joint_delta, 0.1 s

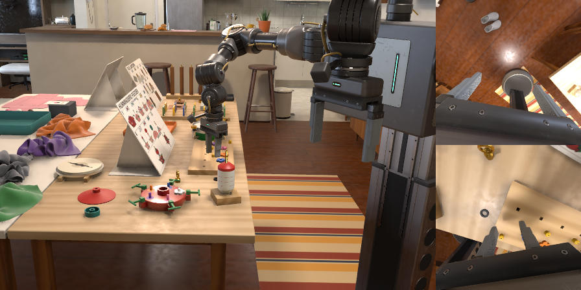R joints 88 84 -115 120 -65 -13 -60, 319 -498 83, 0 0 -100, 5 -100 0, 45. L joints 125 32 -113 96 -85 28 149, 543 294 370, 0 0 -100, 0 -100 0, 110. Torso joints 789. Base. Camera 1104 792 597, -50 -81 -31, -85 52 2

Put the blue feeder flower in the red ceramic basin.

R484584497500520498394500 B500500500
